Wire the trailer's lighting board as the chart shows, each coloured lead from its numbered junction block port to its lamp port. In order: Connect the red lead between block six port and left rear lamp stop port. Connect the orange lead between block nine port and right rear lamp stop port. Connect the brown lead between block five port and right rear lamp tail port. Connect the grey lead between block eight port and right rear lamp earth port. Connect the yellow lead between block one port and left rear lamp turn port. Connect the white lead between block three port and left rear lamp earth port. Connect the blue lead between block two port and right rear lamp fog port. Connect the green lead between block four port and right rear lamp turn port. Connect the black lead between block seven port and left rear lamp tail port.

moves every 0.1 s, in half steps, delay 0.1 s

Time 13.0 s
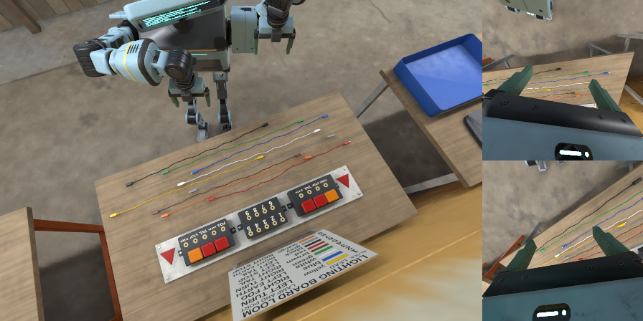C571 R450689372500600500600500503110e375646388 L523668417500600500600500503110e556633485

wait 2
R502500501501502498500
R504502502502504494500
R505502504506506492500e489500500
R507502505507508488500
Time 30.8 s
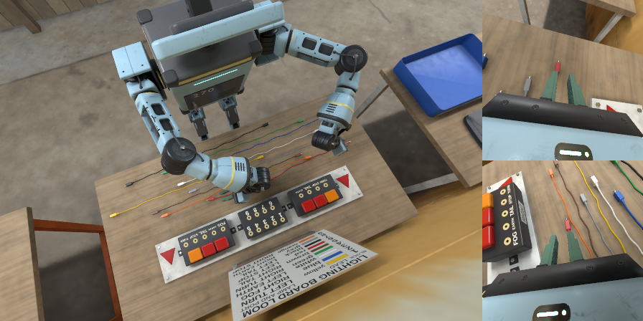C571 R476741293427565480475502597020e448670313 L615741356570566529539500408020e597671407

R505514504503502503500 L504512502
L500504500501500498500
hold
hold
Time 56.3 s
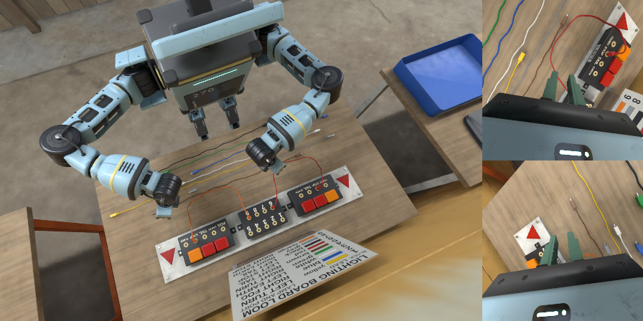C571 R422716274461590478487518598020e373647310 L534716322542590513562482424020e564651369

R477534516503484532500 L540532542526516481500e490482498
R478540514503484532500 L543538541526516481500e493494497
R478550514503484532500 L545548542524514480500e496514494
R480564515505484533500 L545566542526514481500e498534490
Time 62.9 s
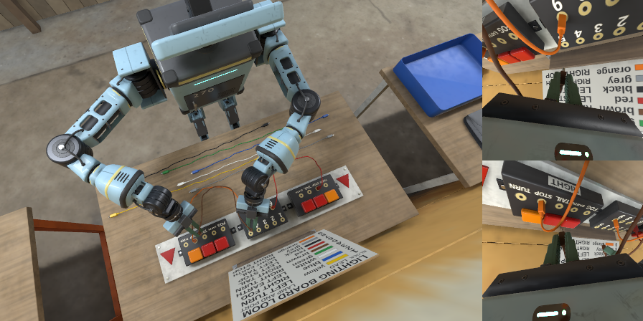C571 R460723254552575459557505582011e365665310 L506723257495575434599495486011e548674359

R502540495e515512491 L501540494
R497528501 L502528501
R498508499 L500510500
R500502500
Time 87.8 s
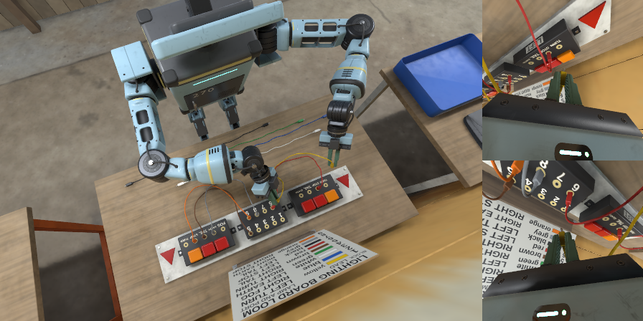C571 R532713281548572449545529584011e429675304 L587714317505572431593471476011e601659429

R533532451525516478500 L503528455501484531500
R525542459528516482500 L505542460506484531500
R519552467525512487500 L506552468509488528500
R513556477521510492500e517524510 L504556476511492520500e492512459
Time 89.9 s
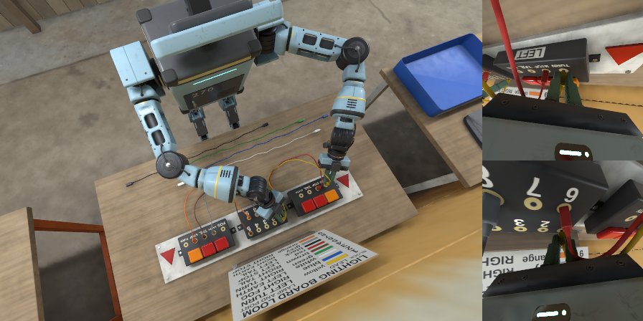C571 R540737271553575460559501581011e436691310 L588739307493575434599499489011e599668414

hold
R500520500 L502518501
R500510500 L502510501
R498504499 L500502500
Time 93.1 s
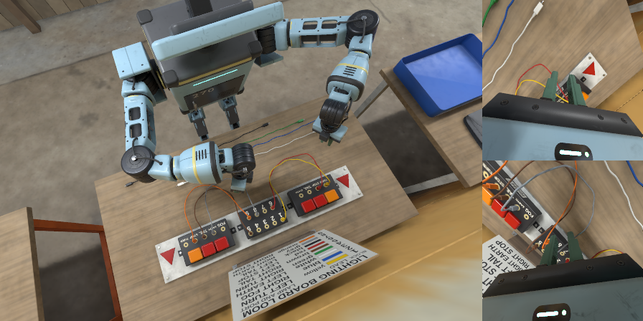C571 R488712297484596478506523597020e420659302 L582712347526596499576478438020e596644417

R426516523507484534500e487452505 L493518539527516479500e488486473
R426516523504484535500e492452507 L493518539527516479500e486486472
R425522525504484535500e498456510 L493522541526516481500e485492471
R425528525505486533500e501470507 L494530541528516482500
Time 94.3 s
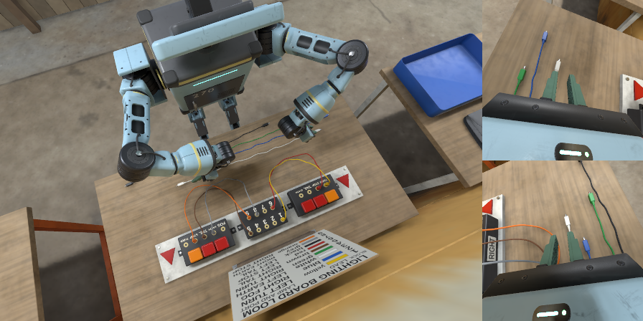C571 R441739312432567470462502592020e419660302 L578738371568567530542498409020e588653392

R484518506499496506500e506508501 L499520508506504496500
R492508503e506498501
Re502498501 L500502500
hold
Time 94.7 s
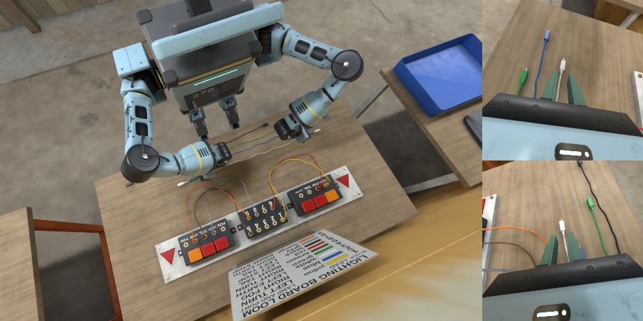C571 R437742313430564469460501591020e420661302 L578742373570564531540500408020e586654389

hold
R491506496502500501500 L511506505
R479510488 L522510510e517516521
R468518483 L534518513498502499500e529528537
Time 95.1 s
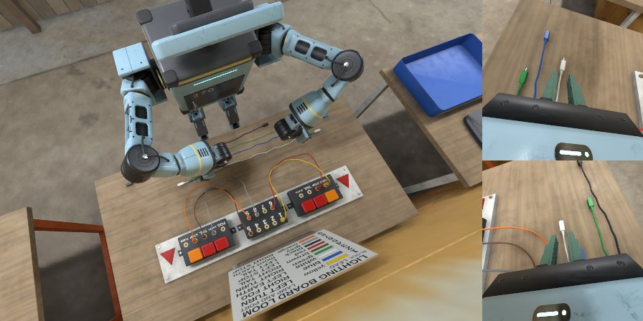C571 R436743312430564469460500591020e418662302 L580743374570564531540500408020e588655391

R463522481 L539524516e534534546
R465524484 L535524514e528532541
R473524488 L529526513e518524528
R483520490 L518522508500502500500e509518515
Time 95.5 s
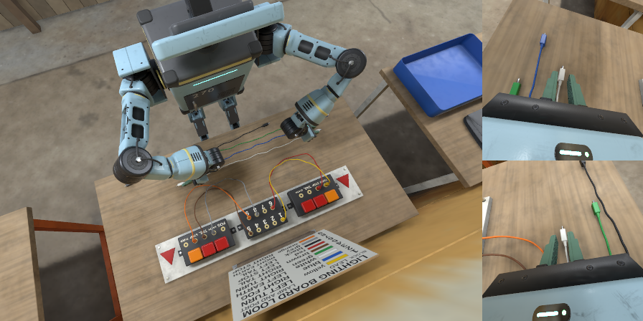C571 R429748309430564469460500591020e412663301 L587748377570564530539500408020e594662400

R491518496 L509518504e505520509
R496514498 L502512501e505520509
R500508500 L500508500e504518506
Le501510503
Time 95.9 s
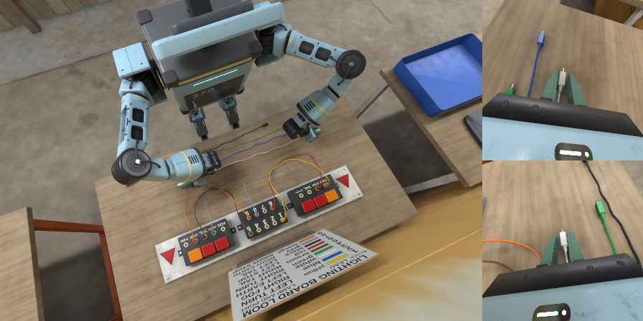C571 R427751308430564469460500592020e412665301 L589751378571564529539500408020e595666401

L500504500
hold
hold
R502504501500500500480 L500504500500500500480
hold
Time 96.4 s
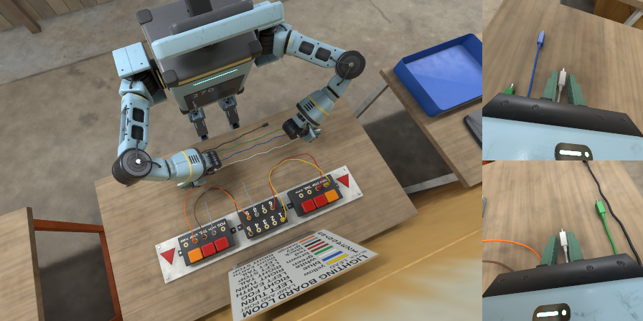C571 R427751308430564469460500592020e412665301 L589751378571564529538500408020e595667401

R500504500503500499500
hold
R500496500501500498500 L502496495497500503500
R503482499502500495500 L502482495496500505500
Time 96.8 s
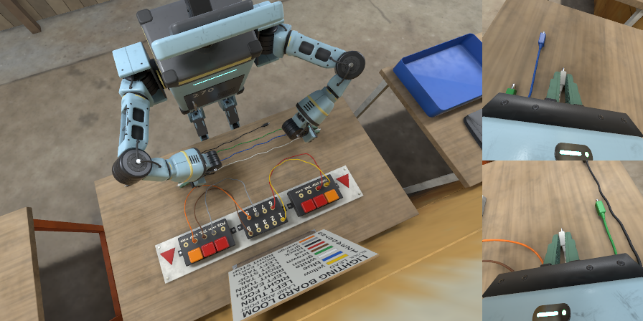C571 R427751308430564469460500592011e412665301 L589751378571564530539500408011e595666402

R506460496500500489500 L499460493492500507500
R511442496500500485500 L495442491489500510500
R526430496498500479500 L490432482483500514500
R547424493493500473500 L484426468476500515500
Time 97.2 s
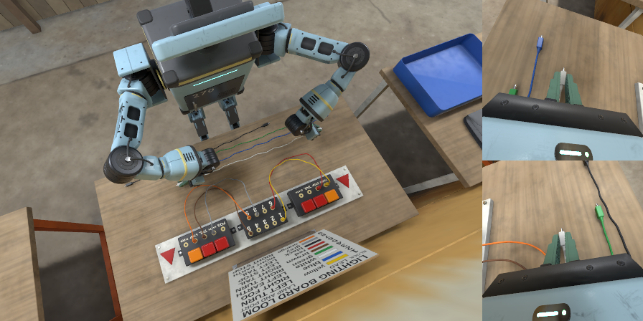C571 R429741307436571470460503591011e404656301 L589741376566571525539496408011e598659411

R561426492490502469500e480442511 L478428457469500515500
R567432493489502466500 L474434455467498514500
R570442492487500466500 L474442455467498514500
R569450494486500467500 L471452452467500514500e501482518
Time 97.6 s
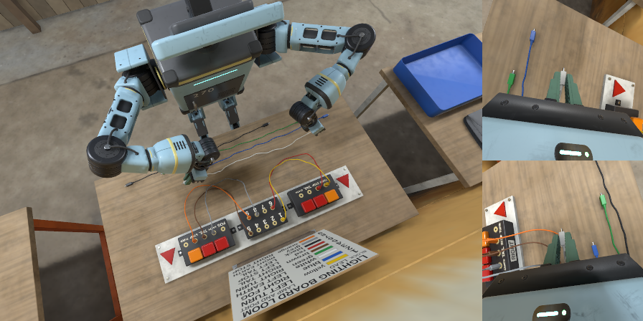C571 R442725305455582464463520591011e401645304 L584726367558581507541479411011e599653418

R571458495486500467500 L469460451466500513500e499480513
R571466493486500467500 L468468450467500514500e500490509
R572474491487502466500 L468472448467500514500e500496504
R573482494487502466500 L468482450467498516500
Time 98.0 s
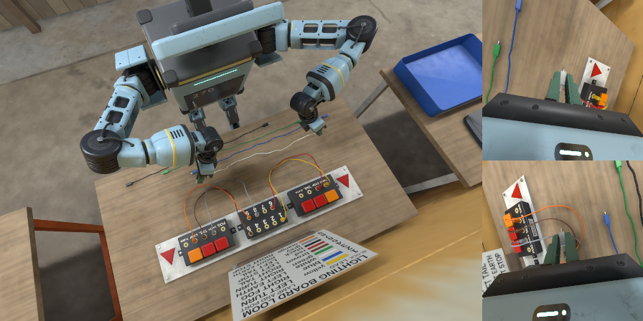C571 R458717304476586455471538588011e403642305 L577717356549586486544462419011e599651420

R573482494487502466500 L467484448467498516500
R570486490489502466500 L467486448468498516500
R569492483492502465500e512506499 L469490447468498518500
R570494477492502464500e510510498 L472492446469496519500
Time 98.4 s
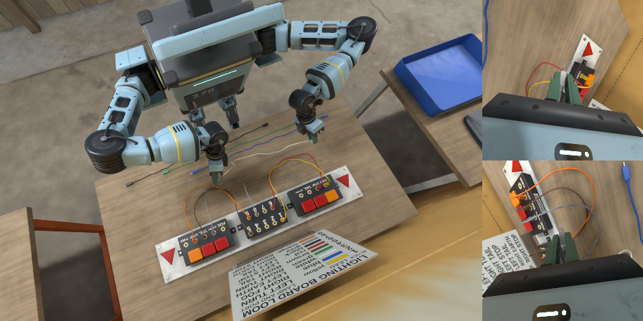C571 R474713302498586448485551585011e407643304 L569714344539585465551449431011e599652419

R565494472494504464500e502518495 L476494445471496520500
R563494467497506463500e502522495 L479494444472494523500
R561496462500508465500e499524493 L481496445473494525500
R559498457502508466500e499526493 L483496446475492526500
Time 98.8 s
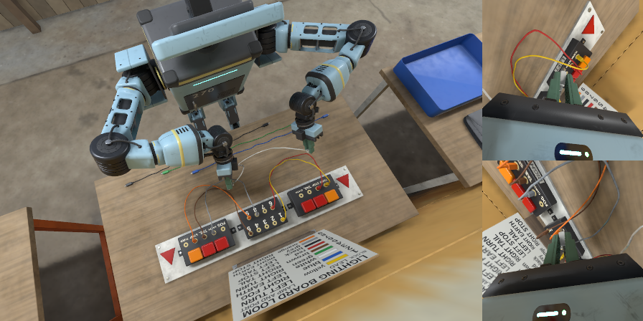C571 R489712296519582445503555583011e408647303 L564713332528581449563444446011e599655418

R556498453503510464500 L489498447479490528500
R555498450505512465500 L490498445481490528500
R552502449507512466500 L492500446481488528500
R552502449509512467500 L492500446483486527500
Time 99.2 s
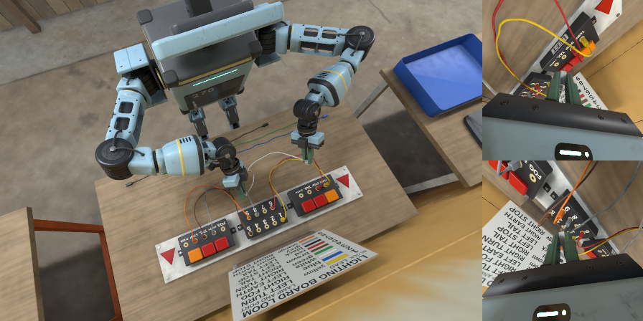C571 R502712286535577446524548584011e409654302 L561712320515577437578452460011e599659415

R550504448511514470500e511530496 L493504448487486529500
R550506448513516471500e519530497 L493506448489486530500
R549512450515516472500e521534498 L496510450490484531500
R546518453519516473500 L496514450494484532500
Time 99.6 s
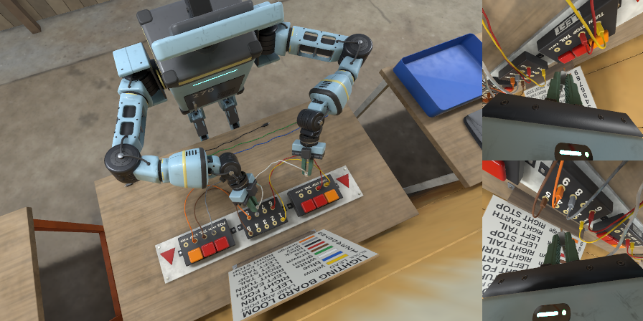C571 R513713275546573449543533584011e413661301 L560714308506572431591467474011e598663409

R540526456523516478500 L499524453499484532500e491514472
R532538464526514481500 L501536459506486531500
R522548471525512487500 L504546467510488526500
R516552479523510493500 L503552473510490522500
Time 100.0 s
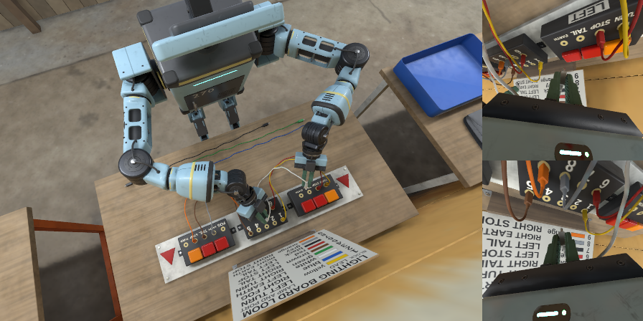C571 R522720266551574456556510582011e418670301 L560720298497574433598491485011e595667403

R508552486516506494500e515528505 L503552484507494514500
R502542495 L502542495504498506500
R500526500 L500524500
R499514502 L499512502
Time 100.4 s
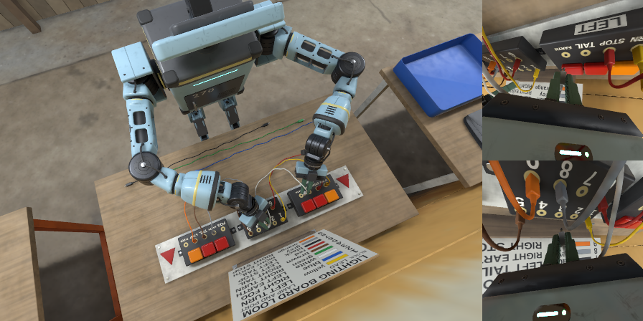C571 R523729263553576462559500581011e421675302 L560730295493577436599500489011e594671400

hold
L500500500
hold
R498504499 L500504500
R498514499 L500512500
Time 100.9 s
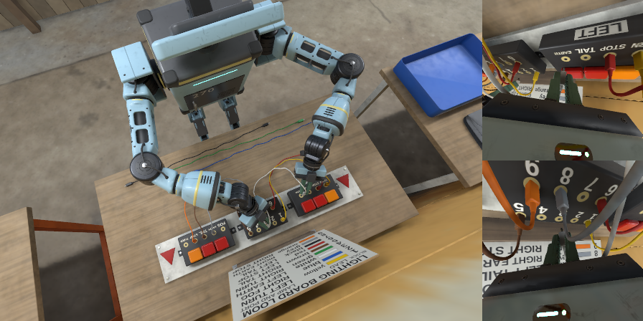C571 R523730263552576462559500581011e421675302 L560731295493577436599500489011e594671400

R498520499 L502518501
R499520502 L502518501
R499518502 L500516500
R500516500 L499516502
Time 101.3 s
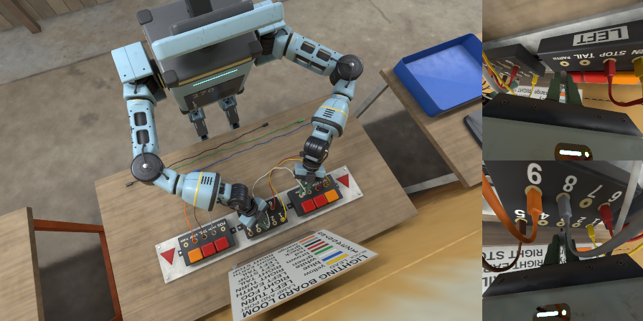C571 R523734263552576462559500581011e421678302 L561735295493577436599500489011e594673399

R500516500 L499518502
R500522500 L500522500
R498530499 L500528500
R498534499 L500534500
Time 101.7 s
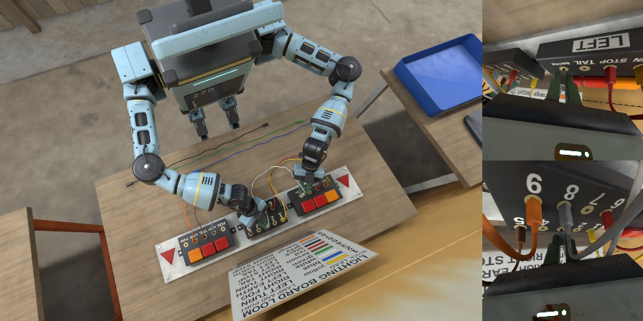C571 R523737263553575461559500581011e421680303 L560737295493576435599500489011e593675400

R498536499 L500536500
hold
R498522499 L500522500
R498512499 L500512500e500494496
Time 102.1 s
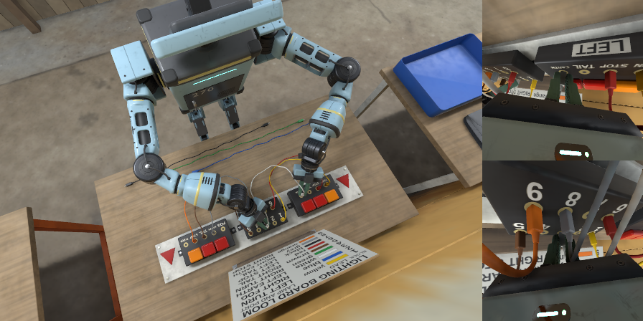C571 R523738263554574461559500581011e421681303 L560739295493575434599500489011e593676400

R498504499e505488498 L500504500e500490496
R498498499 L500498500e499490497
R498496499 L500494500
L499494502500500500500
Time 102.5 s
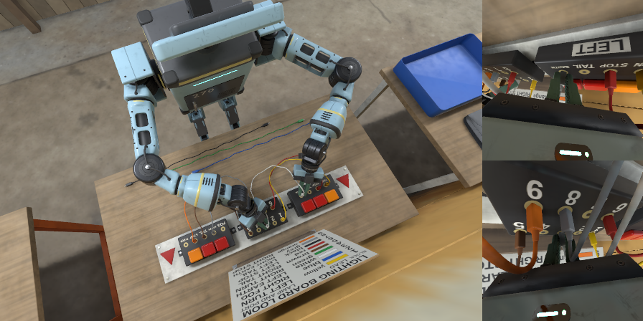C571 R523738263553576462559500581011e421679303 L560739295492577436599500489011e593675399

R497494501
hold
hold
R499498502 L499498502
hold
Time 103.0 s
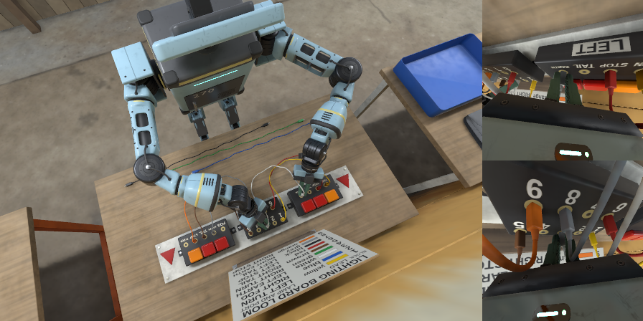C571 R523738263552576462559500581011e421679303 L560739295492577436599500489011e593675399

hold
hold
R499498502500500500510 L499498502500500500510
R499498502500500500509 L499498502500500500509
L499500502
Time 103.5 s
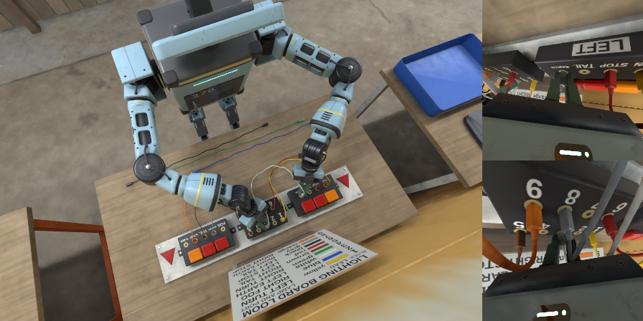C571 R523738263552576462559500581020e421678303 L560738295493576436599500489021e593674399

hold
R497498501 L501500503
R489486506 L501486512
R481470513502500501500 L503470523
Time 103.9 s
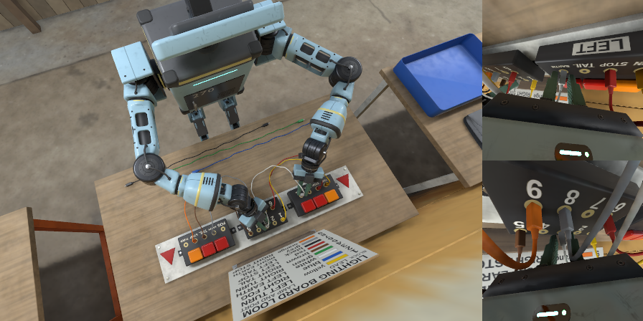C571 R523737264552576462559500581020e420678302 L560738296492577436599500489020e594674400

R472456523501498503500 L505456537503500499500
R465444533500496509500 L504444550507504494500
R461434542502490521500 L503434556517510488500
R461434546505486528500e487434499 L500434559523514484500
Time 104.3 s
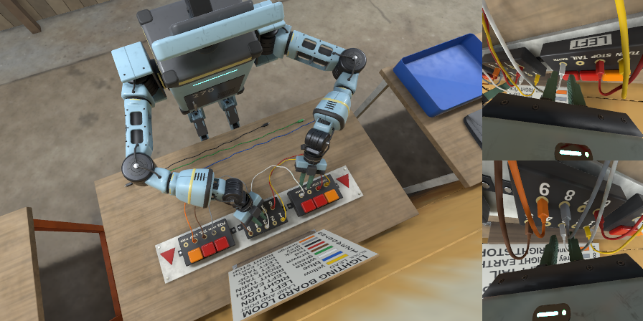C571 R516726269549579463557503582020e413670301 L561727305494579439599497487020e597667408

R465440543505484533500e501434503 L500440557526516481500
R467452540504482535500 L504452554529516480500
R466464542504482535500 L507464553529516480500
R463474543504484535500 L510474555528516482500e495462502
